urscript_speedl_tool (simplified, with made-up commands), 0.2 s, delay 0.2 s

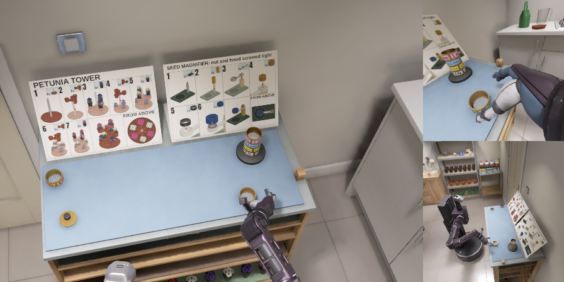R 213 1461 823, -33 68 66, 90 0 44, 81, tips 13 -8 104, 20 87 105, 6 88 105, -8 34 55, -18 33 50. Base. Camera 1551, 4 81 58, 100 -5 0

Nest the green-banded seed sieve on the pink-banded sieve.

speedl(in_tool([-0.018, 0.002, 0.100, 0.00, 0.00, 0.00]), a=5)
rq_move(0)
set_thumb([0.000, 0.000, 0.000])
set_index([0.000, 0.000, 0.000])
set_middle([0.000, 0.000, 0.000])
set_ring([0.000, 0.000, 0.000])
set_little([0.000, 0.000, 0.000])
set_base([0.000, 0.000, 0.00])
